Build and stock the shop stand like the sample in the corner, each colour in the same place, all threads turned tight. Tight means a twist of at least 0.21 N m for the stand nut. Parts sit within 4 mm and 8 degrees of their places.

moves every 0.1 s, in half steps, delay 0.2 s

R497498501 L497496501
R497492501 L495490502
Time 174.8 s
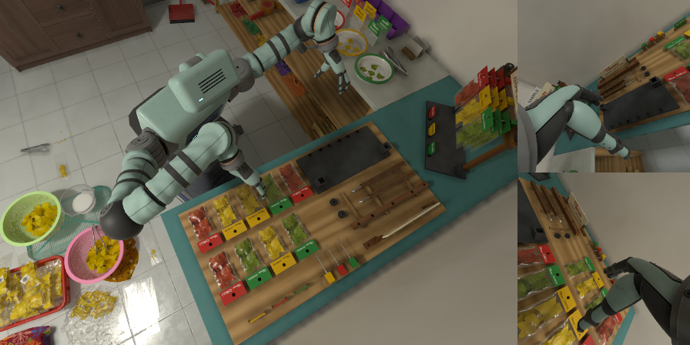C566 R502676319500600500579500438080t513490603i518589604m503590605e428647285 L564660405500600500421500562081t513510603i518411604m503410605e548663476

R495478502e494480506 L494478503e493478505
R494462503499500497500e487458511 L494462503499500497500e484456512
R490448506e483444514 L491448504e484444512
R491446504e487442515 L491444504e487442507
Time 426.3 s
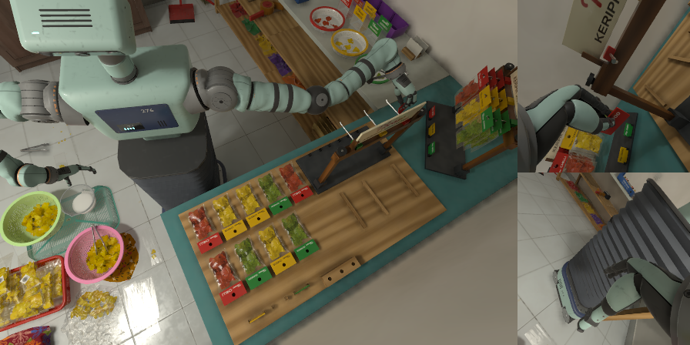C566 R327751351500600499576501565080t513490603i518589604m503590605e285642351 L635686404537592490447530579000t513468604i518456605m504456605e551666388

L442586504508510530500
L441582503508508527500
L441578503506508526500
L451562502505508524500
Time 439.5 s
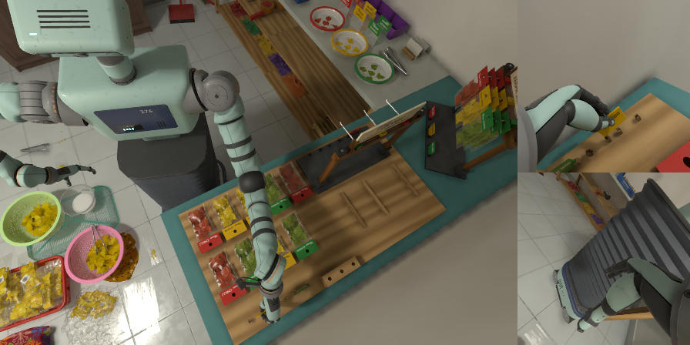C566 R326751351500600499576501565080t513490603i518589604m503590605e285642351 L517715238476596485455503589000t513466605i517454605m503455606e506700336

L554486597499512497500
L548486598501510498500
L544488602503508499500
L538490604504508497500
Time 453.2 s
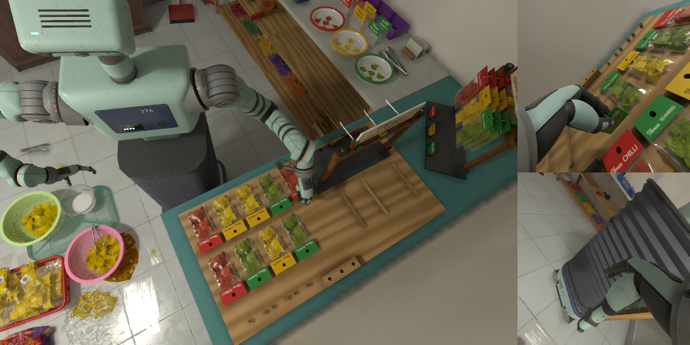C566 R326751351500600499576501565080t513490603i518589604m503590605e285642351 L547718330494600497461501592000t513466604i517454605m504455606e513704416

L525498603502496501500e458474566
L531498600503494499500e459474557
L538498597502492497500e465476547
L544500593502492497500e470480538
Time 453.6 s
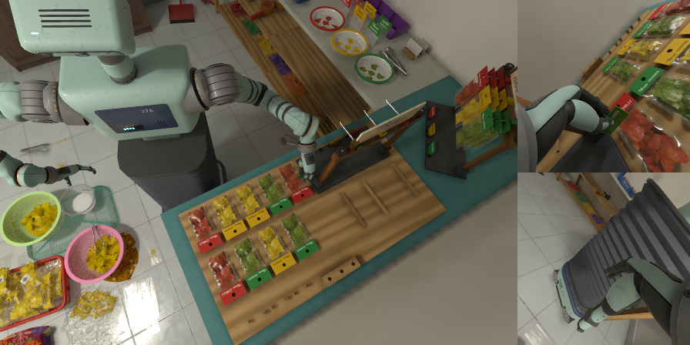C566 R326751351500600499576501565080t513490603i518589604m503590605e285642351 L552718355494600497458500591000t513466604i517454605m504455606e503698431

L551500588503492495500e481484526
L558500581504490493500
L550502562501490494500
L534500542500494496500
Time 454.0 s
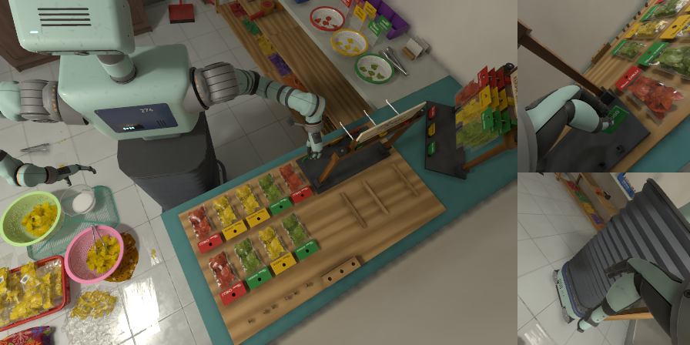C566 R326751351500600499576501565080t513490603i518589604m503590605e285642351 L562718373498600498453501588000t513466604i517454605m504455606e498695437

L518500521502496497500
L506498506
hold
hold
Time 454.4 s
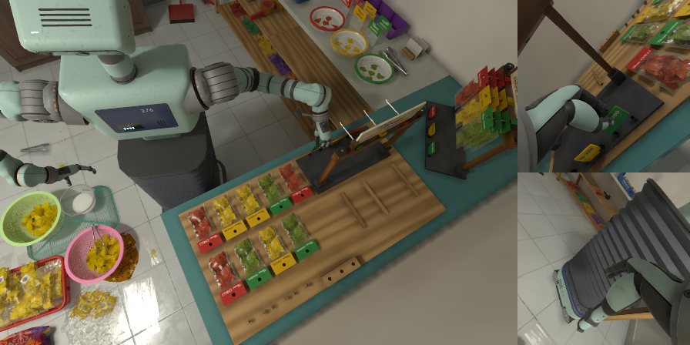C566 R326751351500600499576501565080t513490603i518589604m503590605e285642351 L568719381501600498450502586000t513466604i517454605m504455606e498694438

hold
hold
L500498496
hold
L501498498
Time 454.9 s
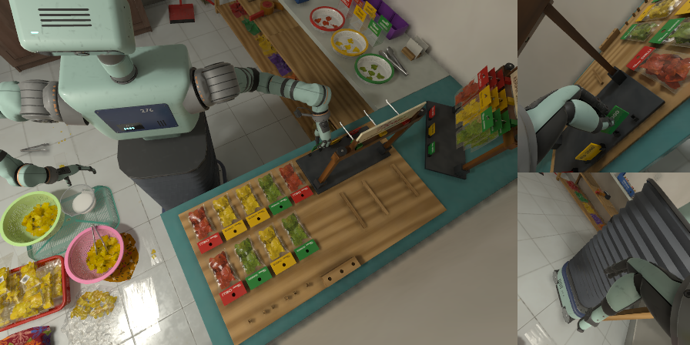C566 R326751351500600499576501565080t513490603i518589604m503590605e285642351 L568719381501600498449502586000t513466604i517454605m504455606e498694438

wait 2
L500506500501506498500
L500512500500510496500
L503514499500510496500
L503516499500510496500
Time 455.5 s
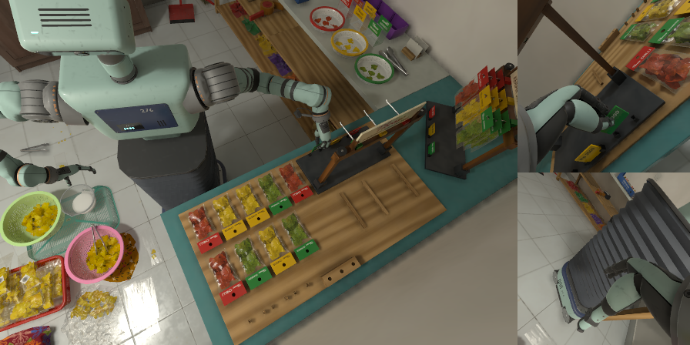C566 R326751351500600499576501565080t513490603i518589604m503590605e285642351 L568720381502600499452502588000t513466604i517454605m504455606e498695437

L500516500499506497500e493516487
L500514500
L500508500
L500502500t499493498i500505498
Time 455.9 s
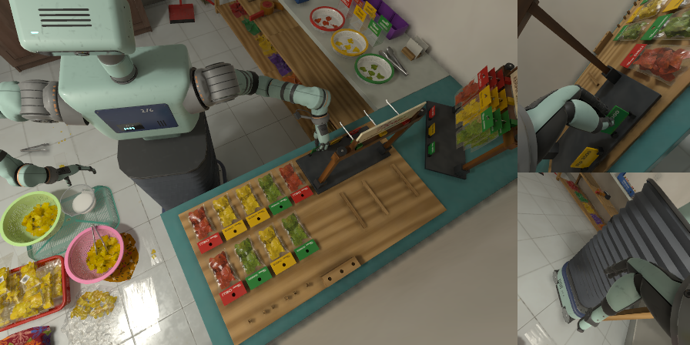C566 R326751351500600499576501565080t513490603i518589604m503590605e285642351 L568724381504600498457504590000t513466604i517454605m504455606e496698435

hold
hold
L503508499
L503516499
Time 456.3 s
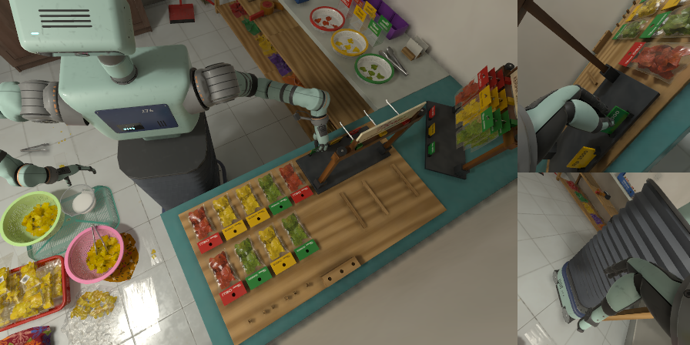C566 R326751351500600499576501565080t513490603i518589604m503590605e285642351 L568725381504600498457504590000t512467604i518455605m504455606e496698435

L500512500498500499500
hold
hold
hold
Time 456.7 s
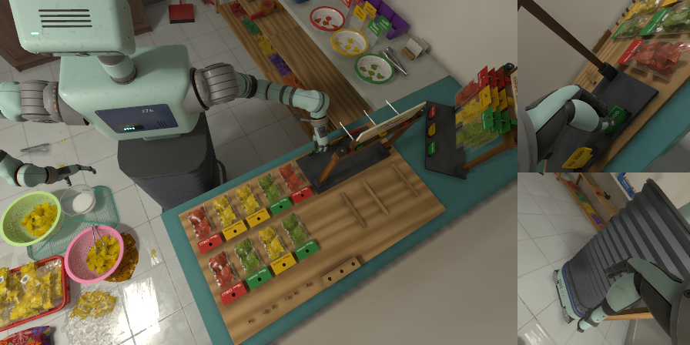C566 R326751351500600499576501565080t513490603i518589604m503590605e285642351 L569727381505600497457505590000t512466604i518455605m504455606e495699434

Lt500495499i500503499m500502499
Lt500498500i500501500m500501500
Lt500501500i500499500m500499500
Lt500501500i500499500
Lt500502500i500498500m500498500
L503494499t500502500i500497500m500497500
L503472499t500506500i500494500m500493500
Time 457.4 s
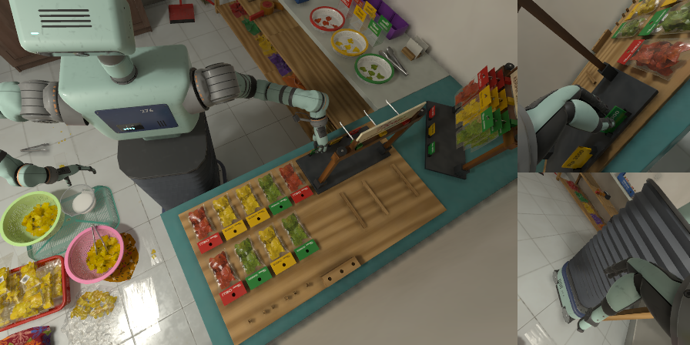C566 R326751351500600499576501565080t513490603i518589604m503590605e285642351 L569727381505600497457505590003t512469605i518453605m504453606e495699434

L497450496499502502500t500507500i500494500m500493500
L476450477502508505500
L455464454502514508500e517482510
L442480435501520510500i500499500e517492498
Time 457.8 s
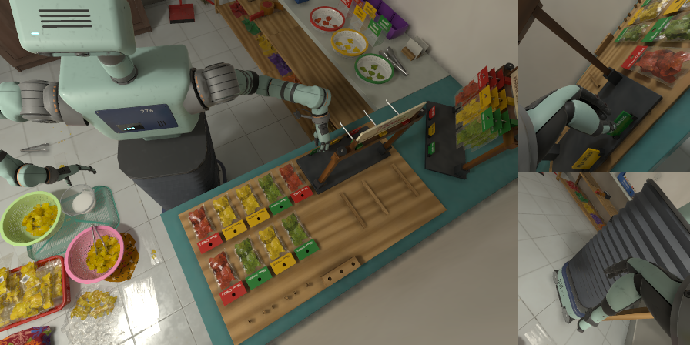C566 R326751351500600499576501565080t513490603i518589604m503590605e285642351 L565718377502600498461503592016t512475605i518447605m503446606e498694437

L436492425502524513500e523496492
L438498419502524513500
L441498412500524512500
L447494411500522512500m500500499
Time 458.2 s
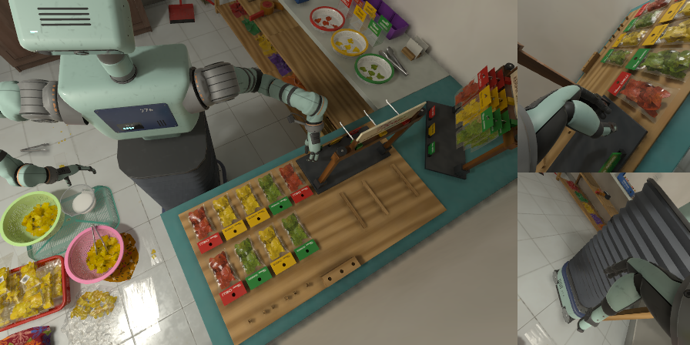C566 R326751351500600499576501565080t513490603i518589604m503590605e285642351 L553717363495600500475499597017t512476605i518446605m503446606e504693436

L450490410501522510500t501501499i500498500m500498499e559504455
L451488408501520510500t501507500i500493500m500493500e563506446
L452486406501518507500t500512500i500487500m500487500e562502438
L452482409501520507500t500517500i500484500m500484500e560498433
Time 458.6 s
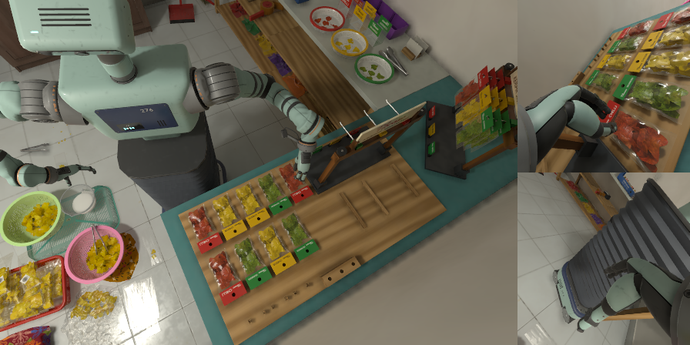C566 R326751351500600499576501565080t513490603i518589604m503590605e285642351 L540715341487599503492495600024t513479605i518442605m503442605e516694427

L452478409501518507500i500487500m500487500e560496426
L451476411500516504500e555496418
L450472413498516503500e550494415
L447470415498516503500e543492412
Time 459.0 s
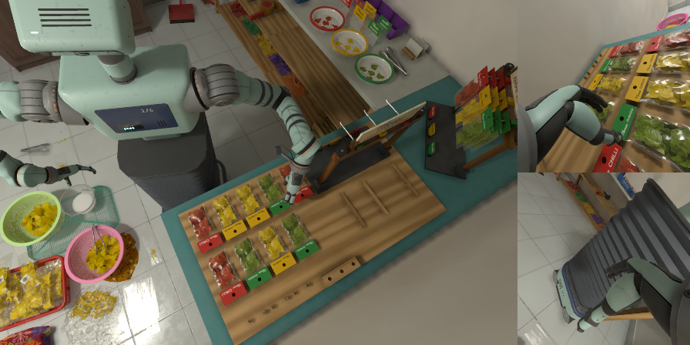C566 R326751351500600499576501565080t513490603i518589604m503590605e285642351 L530712323484599507505494600052t513493605i518428606m503428605e530693411

L442468419499516502500t500501500e536490408
L437464424497514501500e529490408
L433464428496512500500e520490408
L428462432494512499500e513488407
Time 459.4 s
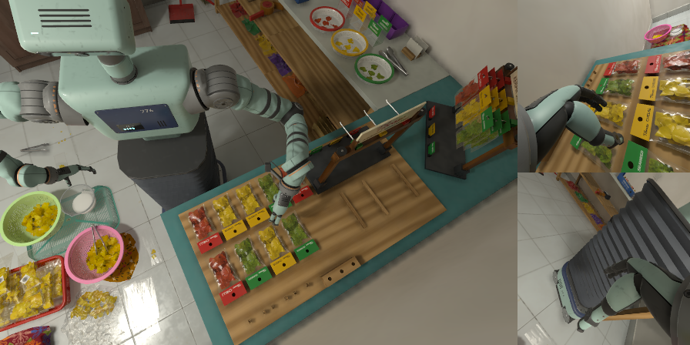C566 R327751351500600499576501565080t513490603i518589604m503590605e285642351 L516704303485598508517494598055t513494604i518427605m503427605e538690390

L426460436495512497500e505488404
L421460440495512497500e499488403
L418460445494510494500e492486404
L415460450492510493500e483484403
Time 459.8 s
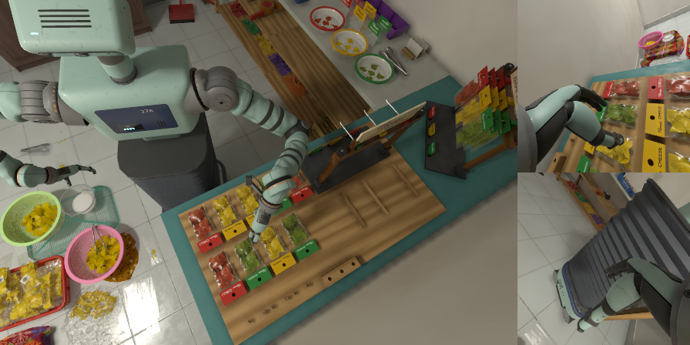C566 R326751351500600499576501565080t513490603i518589604m503590605e285642351 L499697289489599507526496597055t513495605i518427605m503427605e540687369

L414456454492510493500e477480402
L413456458493508492500e471478401
L416460462493506492500e465476407
L432466471493506492500e468480427
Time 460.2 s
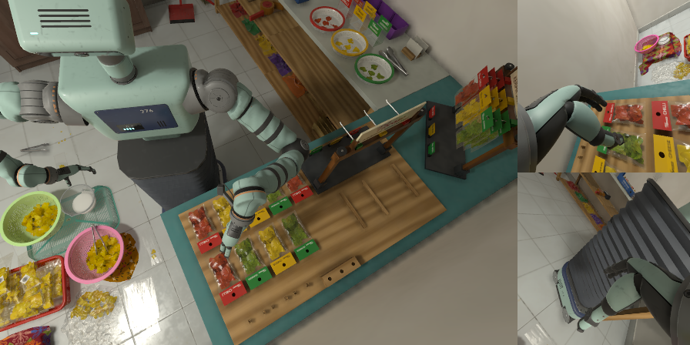C566 R326751351500600499576501565080t513490603i518589604m503590605e285642351 L483689280495600504531498595055t513495605i518427605m503427605e536682348

L452476483494504494500
L476486493
hold
hold
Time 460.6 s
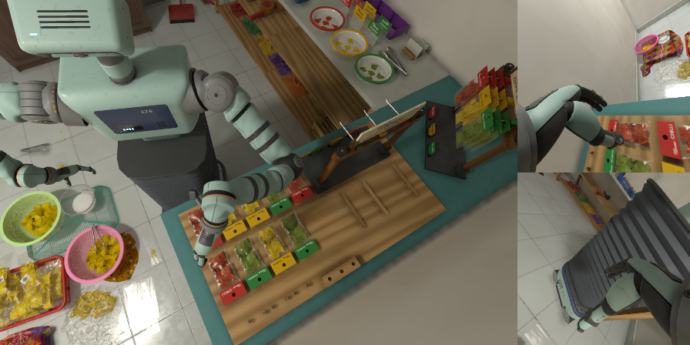C566 R326751350500600499576501565080t513490603i518589604m503590605e285642351 L472684275500600500534500594055t513495605i518427605m503427605e531678336

hold
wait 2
L501496503
L502496505
hold
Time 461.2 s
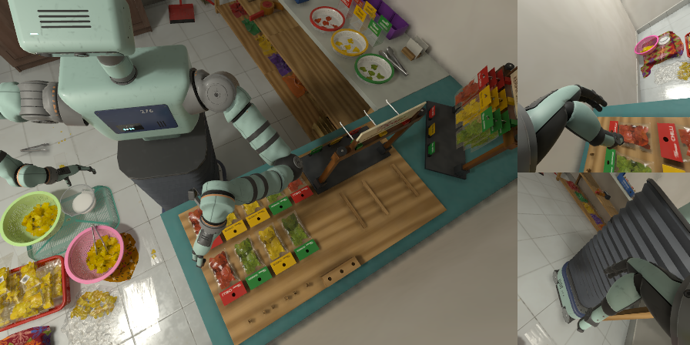C566 R326751351500600499576501565080t513490603i518589604m503590605e285642351 L472684275500600500534500594055t513495605i518427605m503427605e531678336

hold
hold
B499501504
B497503516
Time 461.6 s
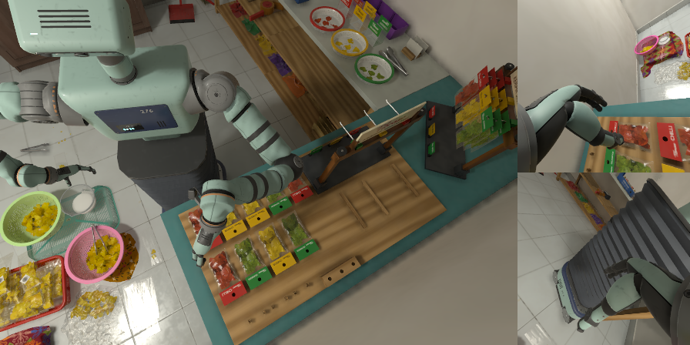C566 R326751351500600499576501565080t513490603i518589604m503590605e285642351 L472684275500600500534500594055t513495605i518427605m503427605e531678336

B493506532
B490509546
B488512557
B486513564
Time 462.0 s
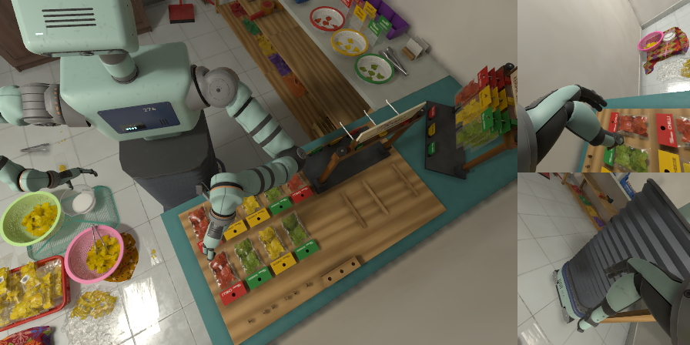C566 R331751345500600499570500571080t513490603i518589604m503590605e290641342 L483684283500600500525500597055t513495605i518427605m503427605e537678350

B485513566
B486513563
B488511555
B491508543
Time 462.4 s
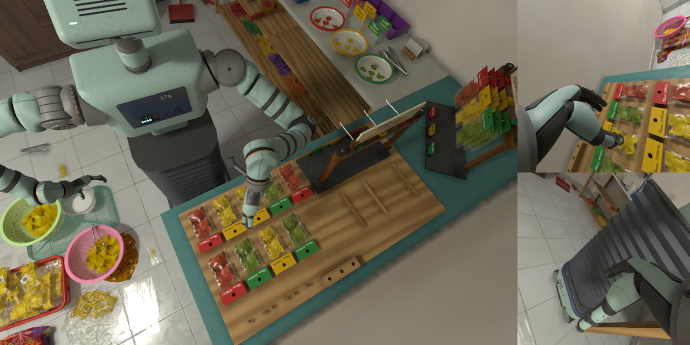C566 R345751337500600499555501584080t513490603i518589604m503590605e305642326 L506684306499600500506500600055t513495605i518427605m503427605e545678381

B495505527
B498503511
hold
hold
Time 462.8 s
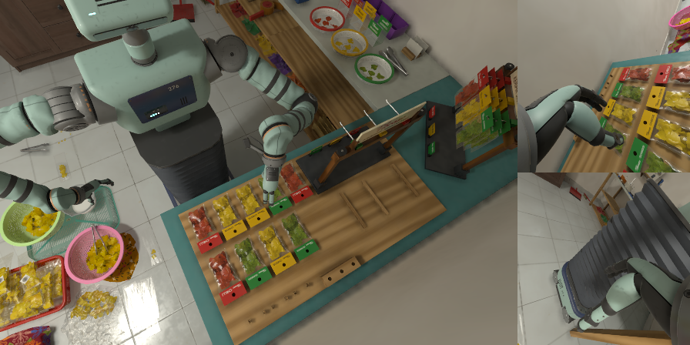C566 R351751334500600499547501588080t513490603i518589604m503590605e312642319 L515684318499600500497500600055t513495605i518427605m503427605e547678396

hold
hold
hold
hold
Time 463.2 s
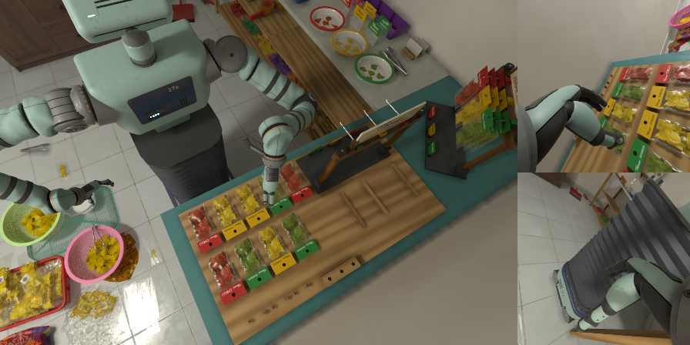C566 R351751334500600499547501588080t513490603i518589604m503590605e312642319 L514684317500600500497500600055t513495605i518427605m503427605e547678396

hold
Le503496502
R499508502e503510495 L499510502e527466513
R500526504e507524488 L499530502e547446519
R501538503502500501500e510538483 L503542502e547454515
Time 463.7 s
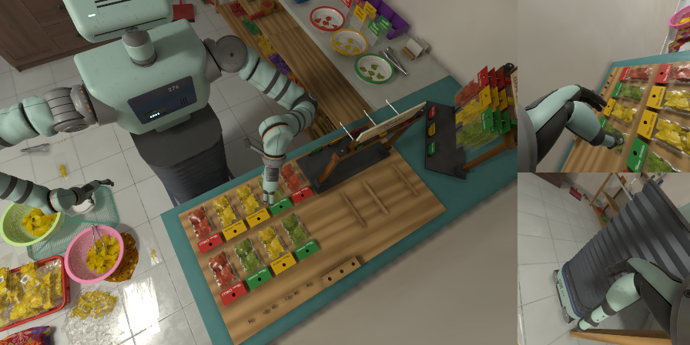C566 R351751334500600499547501588080t513490603i518589604m503590605e312642319 L514685317500600500497500600055t513495605i518427605m503427605e549675397

R502540501e513538480 L504542500501500503500e537468507
R502536501e514530478 L502534501e529476502
R500524500498500499500e512518484 L500518504e520474502
Re507504492 L499498506498500499500e510470503
